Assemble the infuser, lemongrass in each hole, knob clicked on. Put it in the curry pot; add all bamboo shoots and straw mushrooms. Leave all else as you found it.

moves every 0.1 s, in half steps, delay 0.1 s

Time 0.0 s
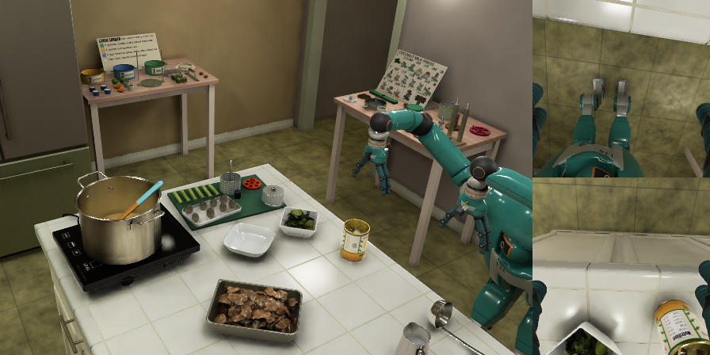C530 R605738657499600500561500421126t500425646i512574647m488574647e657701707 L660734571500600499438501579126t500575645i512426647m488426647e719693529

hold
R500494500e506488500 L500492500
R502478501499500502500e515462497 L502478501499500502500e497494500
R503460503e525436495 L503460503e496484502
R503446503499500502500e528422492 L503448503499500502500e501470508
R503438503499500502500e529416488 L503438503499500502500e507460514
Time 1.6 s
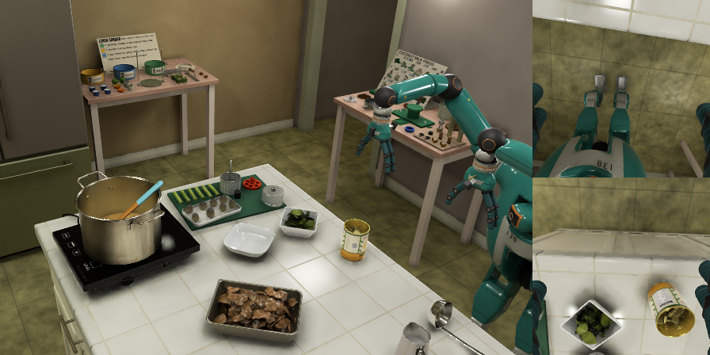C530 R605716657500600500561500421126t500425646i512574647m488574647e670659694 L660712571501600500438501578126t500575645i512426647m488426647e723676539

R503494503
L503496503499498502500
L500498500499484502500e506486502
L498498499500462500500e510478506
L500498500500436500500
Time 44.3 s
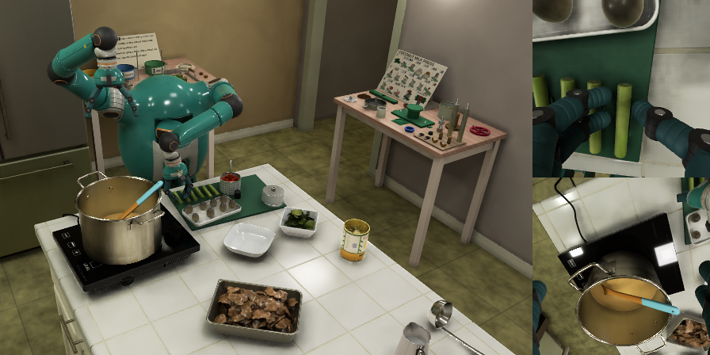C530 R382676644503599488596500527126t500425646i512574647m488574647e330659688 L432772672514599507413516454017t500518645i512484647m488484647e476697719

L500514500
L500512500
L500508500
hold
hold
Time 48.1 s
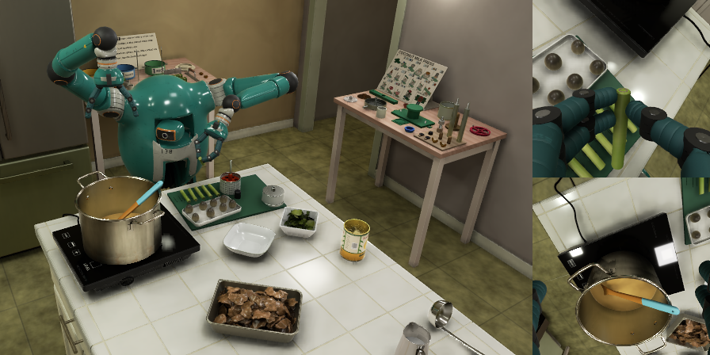C530 R383676644503599488596500527126t500425646i512574647m488574647e330659688 L452736686455568442411470534006t500512644i512489646m488489646e533689772

L528490519474524512500
L530492517473524514500
L531492516473524514500
L531492516472524511500
L528490516472524511500
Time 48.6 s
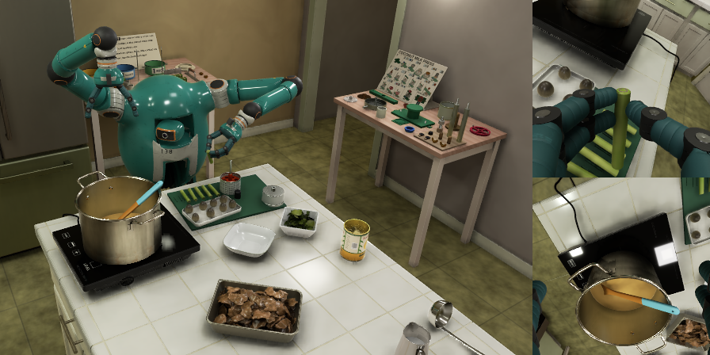C530 R382676645503599488596500527126t500425646i512574647m488574647e330659688 L460733691435546440425472560006t500512644i512489646m488489646e539701789

L527492518471524512500
L528492516473526514500
L528490516473526514500
L528490516471524512500
L528490516471524512500
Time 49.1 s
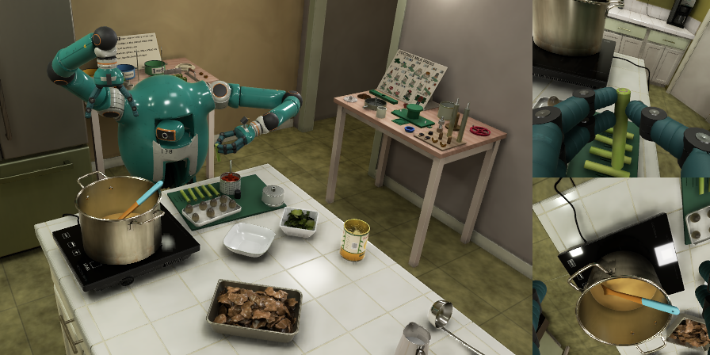C530 R382676645503599488596500527126t500425646i512574647m488574647e330659688 L468729696418522448444483581006t500512644i512489646m488489646e541722797

L528492516473524514500e487578491
L525492514476522513500e483580486
L518496510482516509500e485560484
L512498508488510505500e489538488
Le494518495
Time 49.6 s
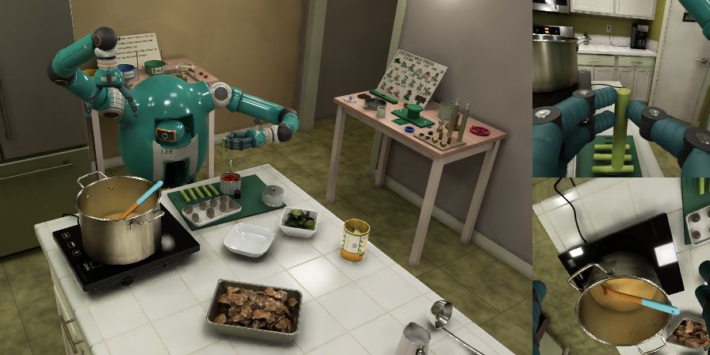C530 R383676644503599488596500527126t500425646i512574647m488574647e331660688 L475727700407502463463498593006t500512644i512489646m488489646e537741795

hold
L500498500
hold
L498502499
L498512499
L498524499e491524498
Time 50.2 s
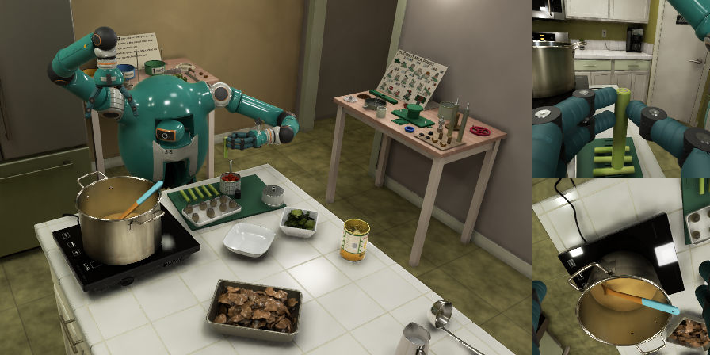C530 R382676644503599488596500527126t500425646i512574647m488574647e330659688 L475726701407500464464500593006t500512644i512489646m488489646e536743794

L498542499e481546497
L497558497503500500500e473562498
L498562499e467566498
L500560500e466564500
L500550500e469552500
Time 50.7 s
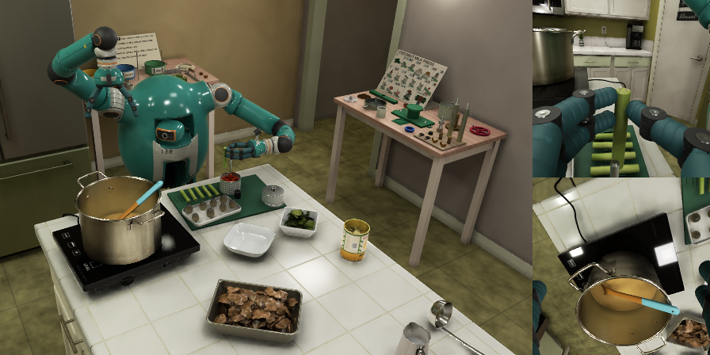C530 R383676644503599488596500527126t500425646i512574647m488574647e330659688 L475739701406500465465499594006t500512644i512489646m488489646e531756794

L500540500e479534500
L500526500
L500518500
L500510500
hold
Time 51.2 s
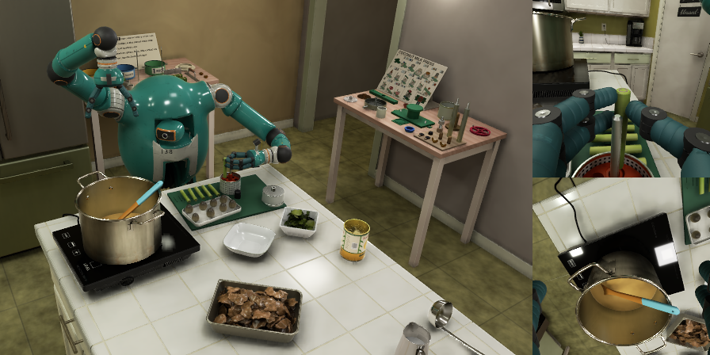C530 R382676645503599488596500527126t500425646i512574647m488574647e330659688 L475748701406500465465499594006t500512644i512489646m488489646e526765794

hold
hold
L498502499
L498508499e490512499
L497512500e486520498
L497514500e486518498
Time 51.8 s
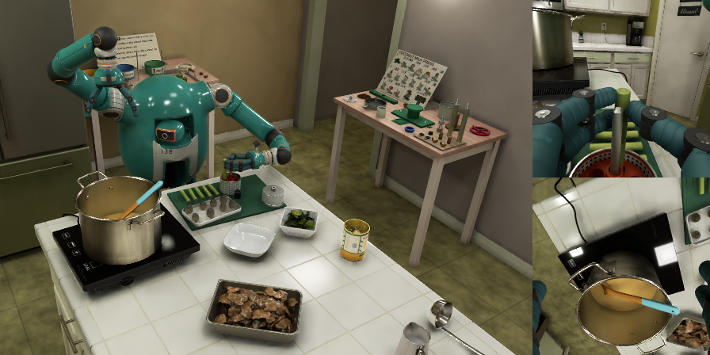C530 R382676645503599488596500527126t500425646i512574647m488574647e330659688 L474750701406500465465499594006t500512644i512489646m488489646e525766794

L499516502e489514501
L500516500
L500518500500508500500
L501516498500516500500
L501512498500520500500
